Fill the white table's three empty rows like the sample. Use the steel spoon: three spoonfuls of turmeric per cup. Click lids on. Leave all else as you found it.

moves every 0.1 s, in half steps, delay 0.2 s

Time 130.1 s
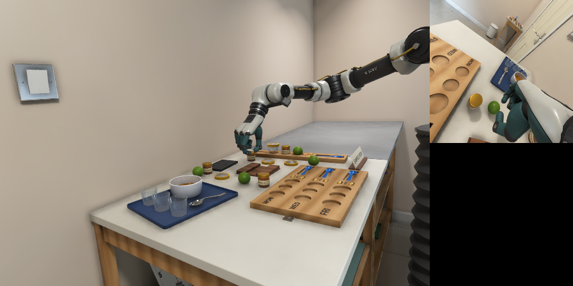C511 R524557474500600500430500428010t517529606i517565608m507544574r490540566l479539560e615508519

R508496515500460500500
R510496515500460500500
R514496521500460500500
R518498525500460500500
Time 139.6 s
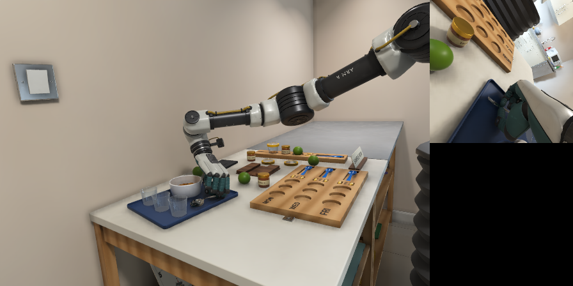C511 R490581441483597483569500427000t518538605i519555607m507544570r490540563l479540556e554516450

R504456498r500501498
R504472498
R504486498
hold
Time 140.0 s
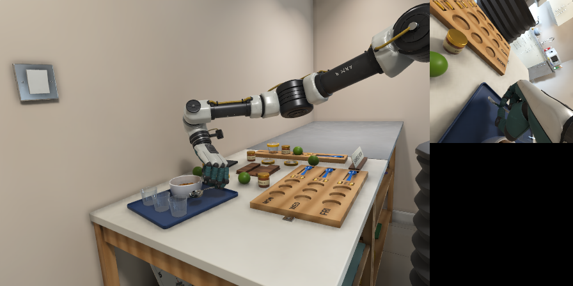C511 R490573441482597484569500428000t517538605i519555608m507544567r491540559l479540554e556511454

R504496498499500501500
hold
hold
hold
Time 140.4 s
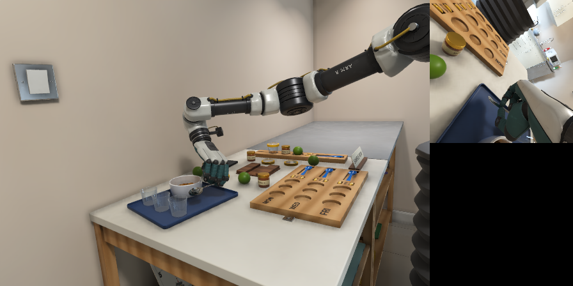C511 R490572441482597483569500428000t517538605i519555608m507544566r491541559l479540554e556510455

R498466496499504499500
R494438492497510497500
R487426482494520495500
R482436475491530489500t501500500
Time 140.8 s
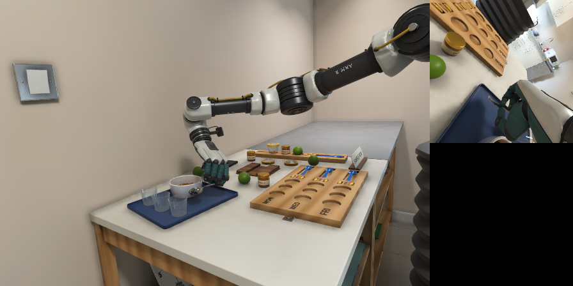C511 R489570440482597483568499427000t517538605i519555608m507544566r491541559l479540554e556509455

R478450471488536486500
R475464468487538488500i500498498
R475476468488538489500t500502500
R476480470488538489500t500503499i500498499r499501500
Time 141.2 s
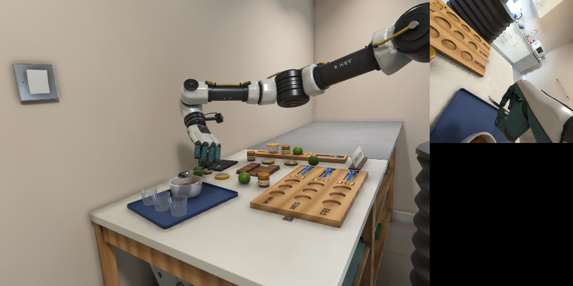C511 R485557436485597481553491416000t518537606i519555608m507544566r491541559l479540554e554504456

R476484470487538488500t500503499i500498500
R475488471488538489500t500503501i500498502m499499508r500499507l500499506
R473492470488538489500r500499507
R475492471488536489500t499503501i500498501
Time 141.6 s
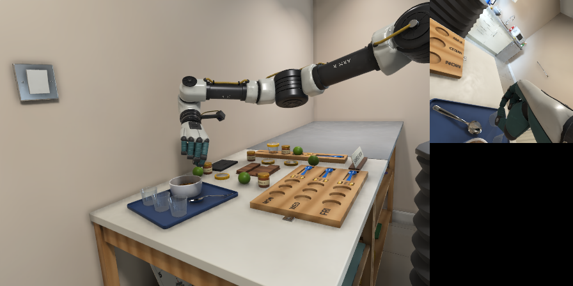C511 R479554430488596476528480406000t518539605i519553606m507544566r490541559l479540554e554504455

R476494470488536489500t500501499i500498499
R481496474490532490500t500502498i500497498m500501498r500500498l500500498
R490496485494520495500i501497498m500500497r500500497
Rm500500497r500500497l501500497
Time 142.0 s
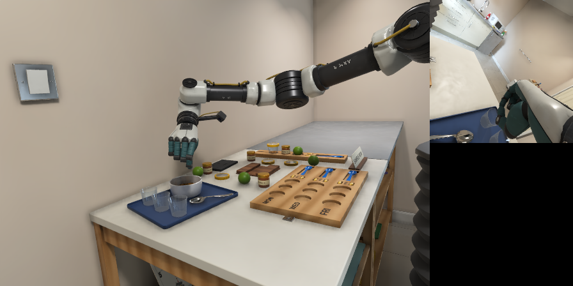C511 R473553424489595471501471404000t517541607i519553608m506543574r490540566l479539559e554505455

Rm500500497r500500497l501501498
R506496500501498501500
R517496511507488501500t500499500i499501500m500501500r500501500
R531498523514478502500t500493501i499508500m500500502r500500502l500500502
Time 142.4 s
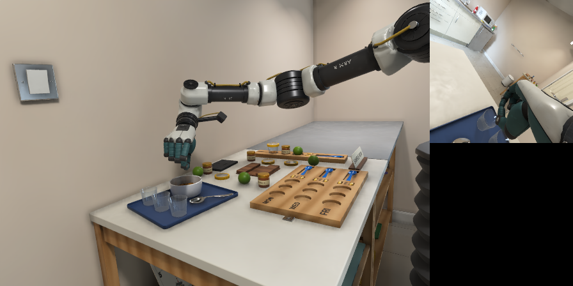C511 R472553422489595469491468406000t517541606i520552608m506543570r490540562l479539556e555504456

R538500533519470504500t500489500i498512500m500499504r500501503
R539506534520468502500t500490500i499511500r500500502
R541510532520468502500i499506500m500500502r500500502l500500502
R541518532520470502500m500501501
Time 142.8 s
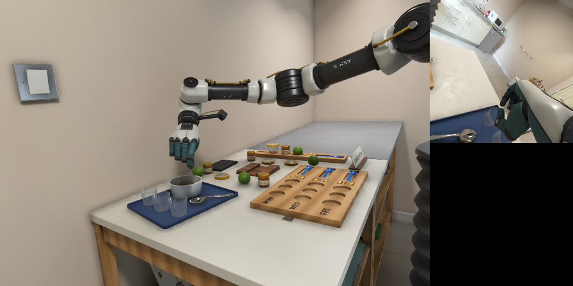C511 R476553427491597476504476403001t517535607i518559608m506543572r490541563l479540557e555503457

R542528534520468502500m500501501l500499501
R539542531520470502500r500500501
R536564528517472502500
R531580523514478502500
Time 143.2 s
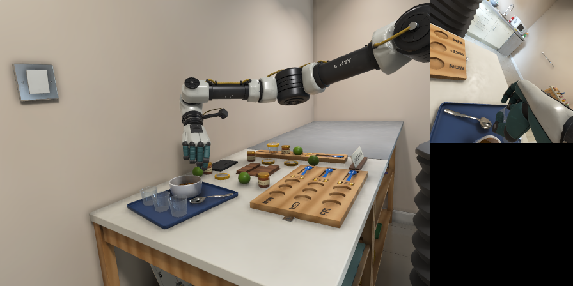C511 R484558434494599488526490404010t517529606i518565608m506543574r490541565l479540559e555502458

R520574511510486501500
R510556504
R506528500
R504508498
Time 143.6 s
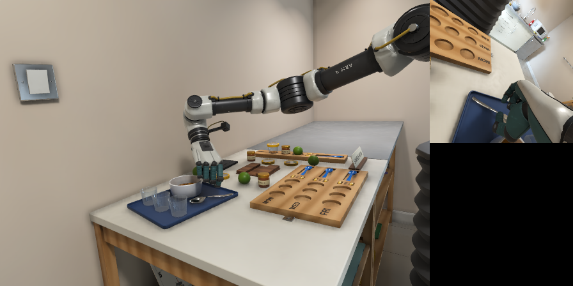C511 R489573440494600496541499409011t517529606i518565608m506543574r490541566l478539559e556510455

hold
hold
R506508503500504500500
R506518508500508500500
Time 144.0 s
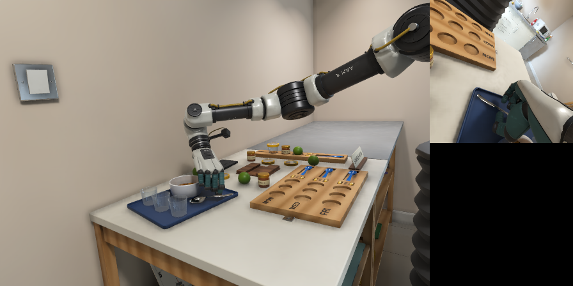C511 R489577440494600497542500409011t517529606i518565608m506543574r490541566l478539559e556513454

R505518510
R500510511
R498502511
R498498511
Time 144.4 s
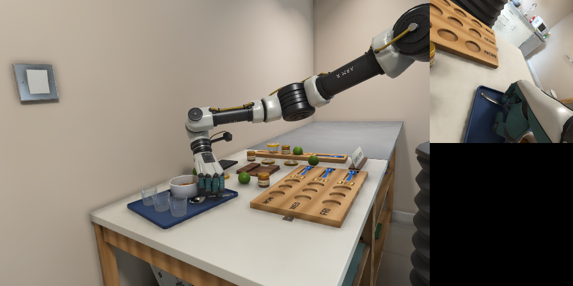C511 R490580442494600497538500408011t517529606i518565608m506543574r490541566l478539559e556514453

R499490510
R503484506501498501500
R510480501501488501500
R517482499500476500500
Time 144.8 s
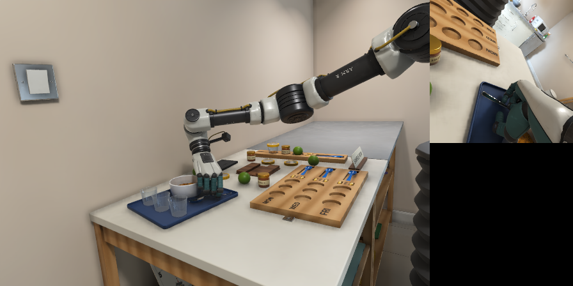C511 R488580444494600497539500408011t517529606i518565608m506543574r490541566l478539559e555515451

R521486498500470500500
R521490501500470500500
R516492501500480500500
hold
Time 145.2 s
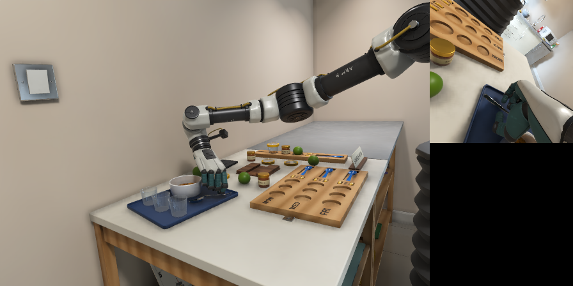C511 R491578444494600496553500415011t517529606i518565608m506543574r490541566l478539559e554514451

hold
hold
R505502491500510500500t500502500i500498500
R507510487500518500500t500504499i500496499m500500498r500500498l501500499
R508518491500516500500t500501500i500499500m500500501r500499500l501500500
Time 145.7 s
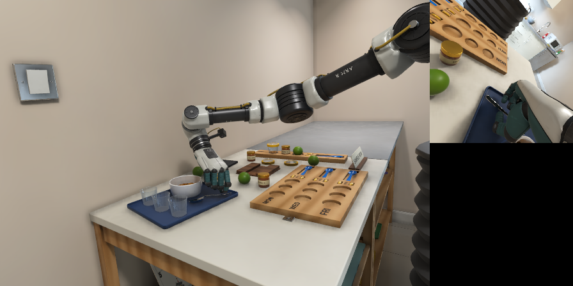C511 R492578445494600496558500419011t517529606i518565608m506543574r490541566l478539559e554514451

R506520497t500503499i500497499m500500499r500500499l500500499
R504514498t500499500i500499500m500500501r500500501l500500501
R503504497t500502499i500497499m500500499r500500499l500500499
R504500498501500501500t500499501i499503502m500500501r500500501l500500501
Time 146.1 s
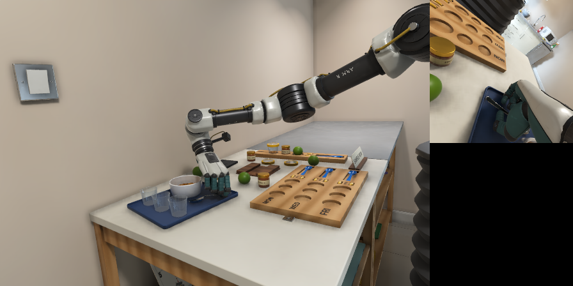C511 R493581443494600496550500414006t517531606i518562607m506543574r490540565l479539559e556515452

Rt500504501i500497502
Ri500497502
Rt500504500i500496501
Rt500503500i500495501
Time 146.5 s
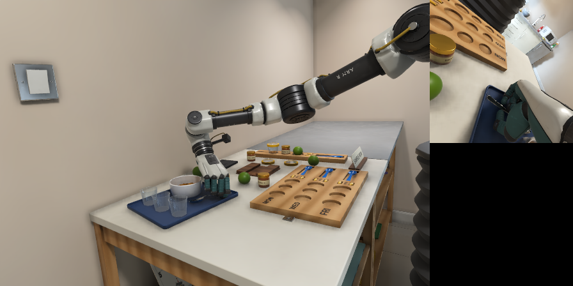C511 R493582443494600496550500414003t517533606i518559607m506543574r490540566l479539559e556515452

Ri501495500
Rt500502500
R501502501t500498499i500499499
Rt500501498i500497498m500500499r500500499l500500499
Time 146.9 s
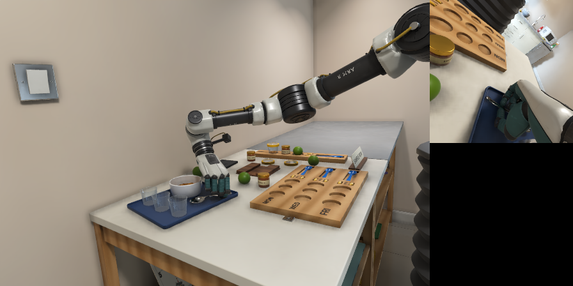C511 R493582443494600496550500414000t517536607i518557608m506543574r490540566l478539560e556515452

Rt501503497i501495497m500500497r500500497l501500497
Rt501505497i501494497
Ri501495498m500500497r500500497l501501497
R503492500m500500497r500500497l501501497
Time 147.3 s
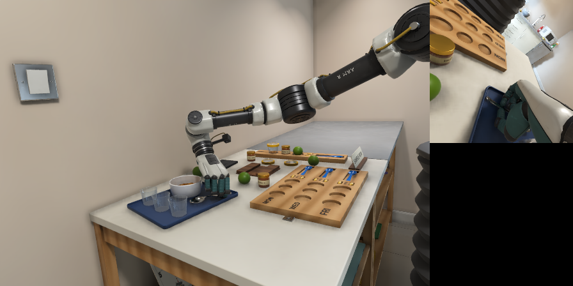C511 R493582443494600496550500414000t518537605i519556607m506543573r490540565l479539558e556515452

R503482500t500504499m500500497
R503468500m500500497r500500497l500500498
R504458498t500501500i500498499m500500497r500500497l500500498
R504452498
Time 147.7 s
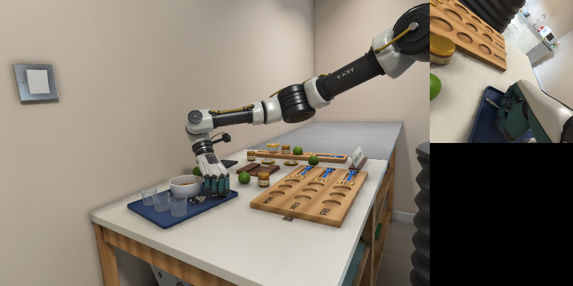C511 R493581443494600497550500414000t518538605i519554607m506543569r491540561l479540555e556515453

R504456498m500501499r499502499l500501500
R504470498
Rt501502500i501497499r499501501
Rm500500501r500500501
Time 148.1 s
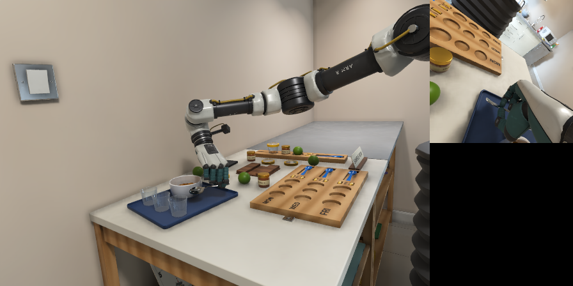C511 R492573443494600497550500414000t517537605i519554607m507544566r490541558l479540553e557509457

hold
hold
R501466496499504499500t500502499i500497498
R495436490498508496500
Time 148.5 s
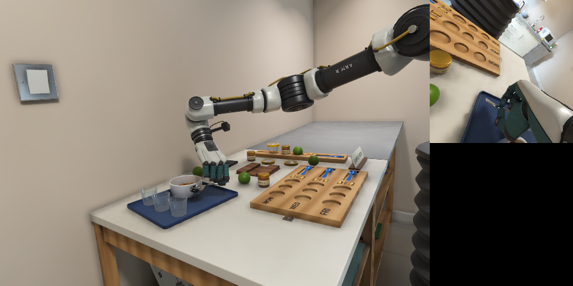C511 R493572443494600497550500414000t518537606i520554608m506544567r490541559l479541554e557507457

R487422482497520492500
R479430472492530488500
R472446469491536486500
R470462467492538485500
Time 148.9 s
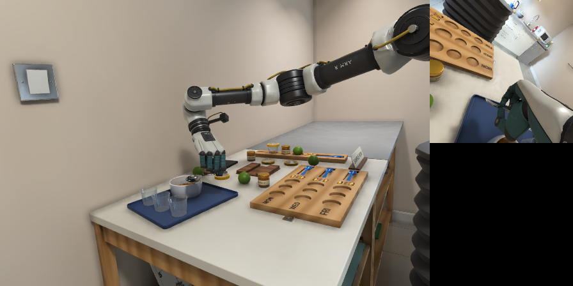C511 R491563441497600496545498411000t518537605i519554607m507544567r490541559l479541554e556503458

R470478467492538485500
R472484469491538483500
R472488469491536483500
R472490469492538485500
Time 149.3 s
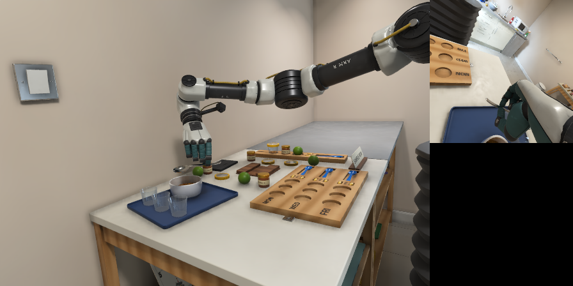C511 R485555435506599490519489402000t518537605i519554607m507544567r490541559l479541554e553505454

R472494469494538486500
R472496469492538488500
R472496469491538486500
R471496470491538486500
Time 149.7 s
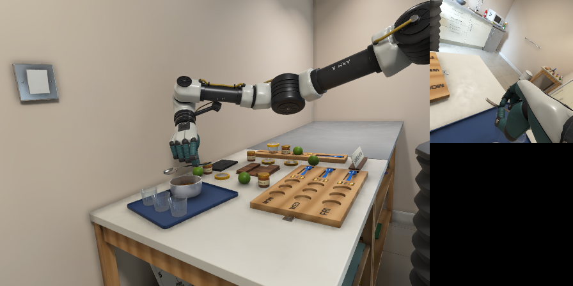C511 R478553429513597481491482402000t518537605i519554607m507544567r490541559l479541554e549508449

R468496470492538488500
R468498470494538489500
R466496472494540489500
R465496473493540490500
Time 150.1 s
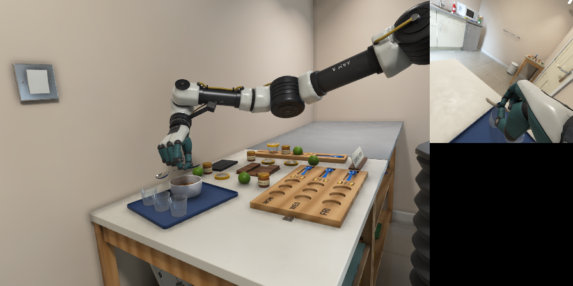C511 R471553422517594471464479409000t518537605i519554607m507544567r490541559l479541554e548510447

R459496473494540492500
R457498473495540493500
R457496476497538497500
R461496480499536499500
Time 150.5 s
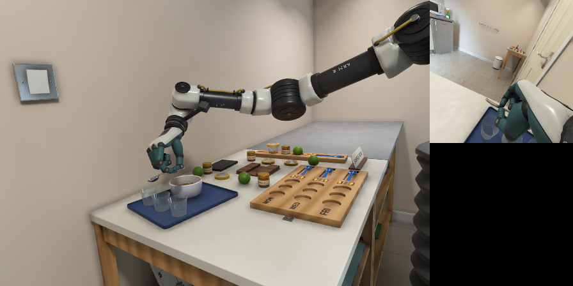C511 R463553417515592463438479424000t518537605i519554607m507544567r490541559l479541554e548512446

R477496487500524500500
hold
R501494499
hold
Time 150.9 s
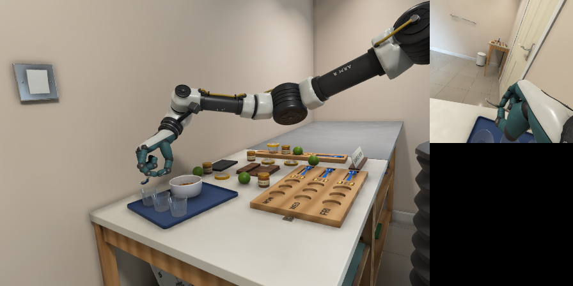C511 R455553413508591458422480441000t518537605i519554607m507544567r490541559l479541554e549514445

hold
B501503496
Rt501501500i501496497 B506511484
B512522466
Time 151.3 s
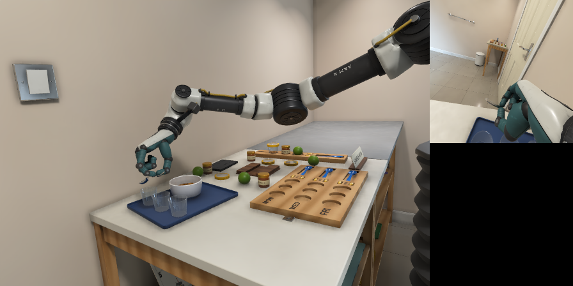C511 R454553413507591459422479441000t518537605i519554607m507544567r490541559l479541554e549514445

B518533450
R505494491500500500500 B523542438
B526545432
B526545432
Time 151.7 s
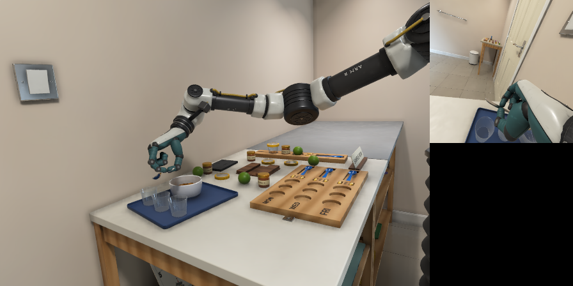C511 R462553421503591458416479450000t518537606i519554607m507544567r490541559l479541554e557514443

B523541438
B518533450
B513522465
B506510483
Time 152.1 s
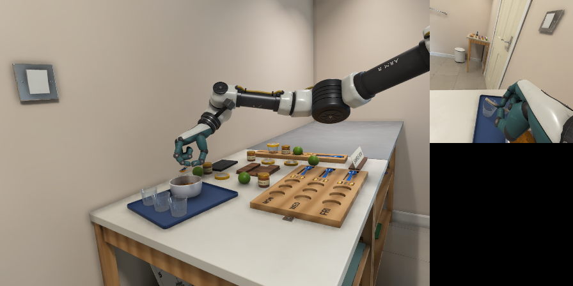C511 R476553431495591458408479467000t518537606i519554607m507544567r490541559l479541554e574514435

hold
hold
hold
hold
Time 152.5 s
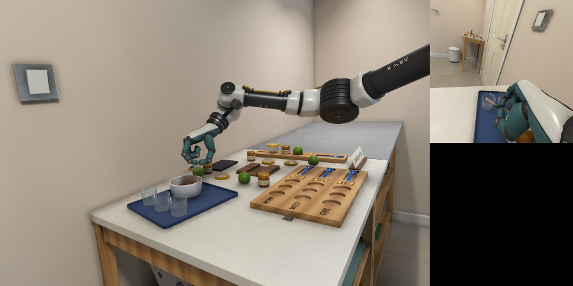C511 R479553434493590458407479471000t518537606i519554607m507544567r490541559l479541554e579514432

R503492491
hold
hold
hold
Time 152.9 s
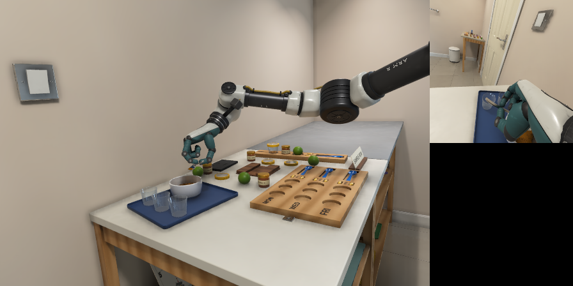C511 R480553434493591458407479471000t518537606i519554607m507544567r490541559l479541554e579514433

R487498493499514501500
R468500487496528502500
R458508483496534502500
R460516485494532503500
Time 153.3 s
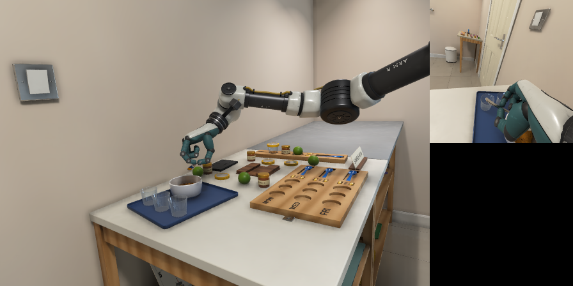C511 R477553434490590458405479477000t518537606i519554607m507544567r490541559l479541554e580515433

R474532495493522502500
R492544506492508500500
R500544511
R502538510501500501500
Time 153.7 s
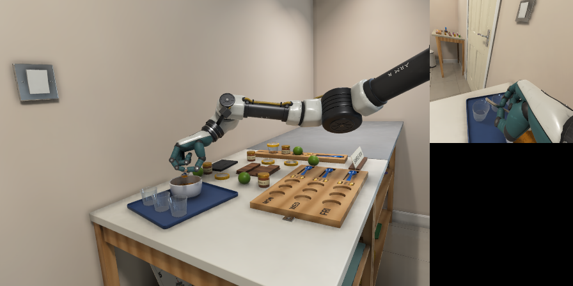C511 R470559432482588456403478496000t518537606i519554607m507544567r490541559l479541554e579520429

R502532510507500501500
R502526510510500501500i500498498
R503514506507500501500t500501500i500499500
Rt500499500i500501500
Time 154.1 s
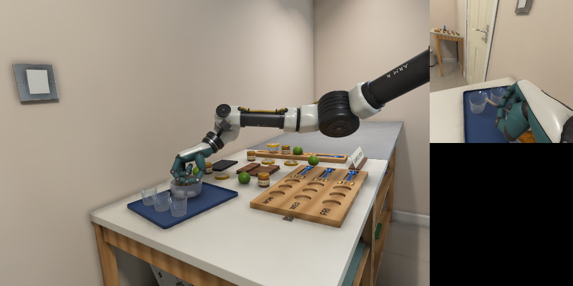C511 R469567435481588457403477495000t518537606i519554607m507544567r490541559l479541554e575522425

Rt500496500i500503500
Rt500494500i500505500
Rt500492500i499510500m500500502r500500502l500499502
Rt500496500m500499505r500498503l500499504
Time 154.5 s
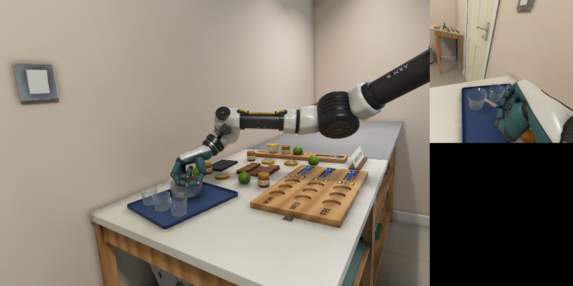C511 R469569436481589459403477495000t518535606i519556607m507544567r490541559l479541554e574522424

Rm500500506r500498504l500499504
R504492498l501499503
R507476504m500500503r500500502l500500502
R510456510t499499501r500500502
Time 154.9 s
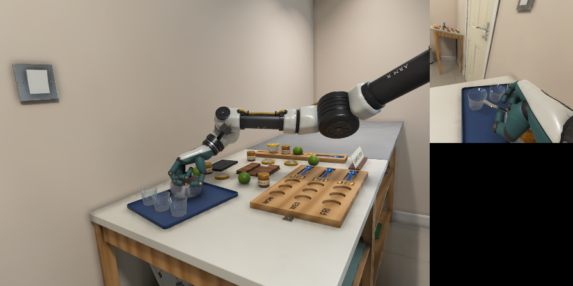C511 R469569436481589459403477495010t518529606i518565607m507544572r490540563l478540557e574522424

R509434508l500500501
R504420501r500501501
R501424496r500501501
R503440494
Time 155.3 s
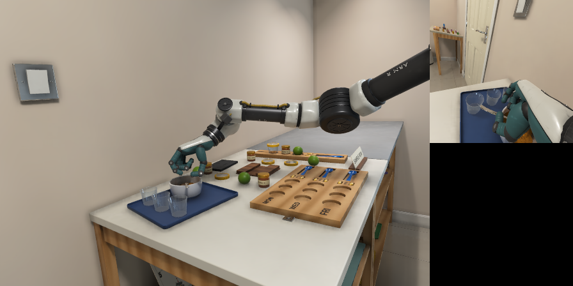C511 R470560437481589459403477495011t517529607i518565607m507543574r490539565l478539559e577520428

R504464496
hold
hold
R501496499
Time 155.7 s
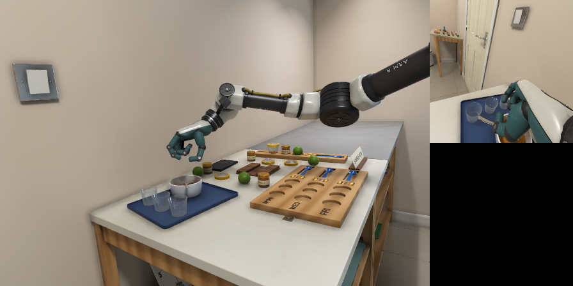C511 R470550437481589459403477495011t517529607i518565607m507543574r490540566l478539559e578516431

hold
hold
Ri499500501
Rt501496506i499506509m499500507
Rt501484515i500520517m498507526
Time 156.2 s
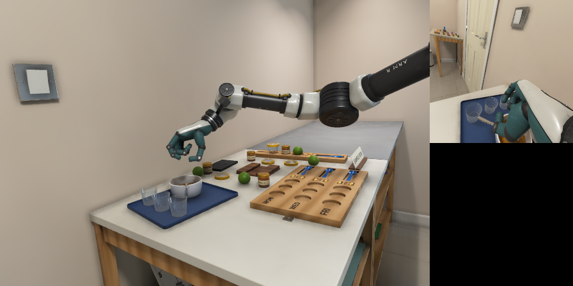C511 R470550437481589459403477495011t517529607i518565607m507543574r490540566l478539559e578516431

Rt502470517i502532516m498532545
Rt499468511i505529508m499555542
Rt498475502i505516501m501550524
Rt497487498i505509498m503532505
